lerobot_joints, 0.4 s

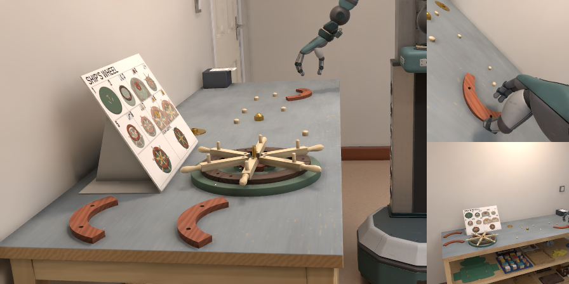R joints 88 14 134 -6 0, 90 -449 90, 0 0 -100, 3 -100 0, 48, tips 15 15 124, 24 78 125, 6 78 125. Torso joints 597. Base. Camera 2347 -342 417, -94 -22 -25, -20 98 -7
{"j1.pos": 88.1, "j2.pos": 14.2, "j3.pos": 134.3, "j4.pos": -5.6, "j5.pos": 0.0, "grip.pos": 50, "thumb_x.pos": 15.1, "thumb_y.pos": 15.4, "thumb_z.pos": 124.4, "index_x.pos": 23.6, "index_y.pos": 78.1, "index_z.pos": 125.5, "middle_x.pos": 6.3, "middle_y.pos": 78.4, "middle_z.pos": 125.3, "t1.pos": 597.3, "forward.pos": 0.0, "left.pos": 0.0, "turn_left.pos": 0.0}

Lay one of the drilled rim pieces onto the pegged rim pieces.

{"j1.pos": 87.9, "j2.pos": 20.7, "j3.pos": 132.1, "j4.pos": -10.1, "j5.pos": 0.2, "grip.pos": 50, "thumb_x.pos": 15.2, "thumb_y.pos": 15.8, "thumb_z.pos": 124.5, "index_x.pos": 24.0, "index_y.pos": 77.5, "index_z.pos": 125.5, "middle_x.pos": 6.3, "middle_y.pos": 77.7, "middle_z.pos": 125.4, "t1.pos": 597.3, "forward.pos": -0.2, "left.pos": 0.0, "turn_left.pos": 0.0}
